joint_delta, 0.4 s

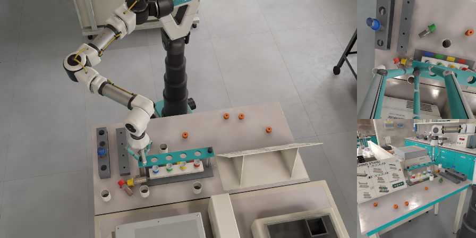R joints 74 67 -77 101 82 -89 -21, 555 -437 187, 2 -1 -100, 57 82 0, 15, tips 0 -15 198, 13 7 198, -10 7 199. Torso joints 491. Base. Camera 1296 -630 1624, -50 25 -83, 44 90 1

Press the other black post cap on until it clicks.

R488500497498495514499485t500517494i475486488m524488489 B500500500
